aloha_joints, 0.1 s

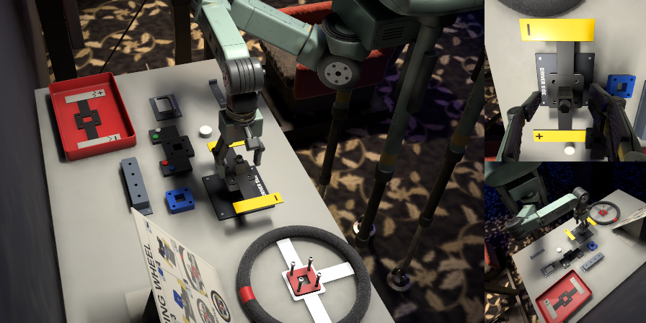R joints 36 110 -75 119 -65 92 -3, 569 189 953, 0 0 -100, 100 -1 0, 77. Torso joints 618. Base. Camera 883 1000 1844, -26 -65 -71, -94 33 4
[0.626, 1.923, -1.310, 2.086, -1.137, 1.609, -0.047, 0.64, 0.618, 0.000, 0.000, 0.000]

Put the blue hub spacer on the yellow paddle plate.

[0.624, 1.952, -1.262, 2.045, -1.090, 1.649, -0.061, 0.64, 0.618, 0.000, 0.000, 0.000]
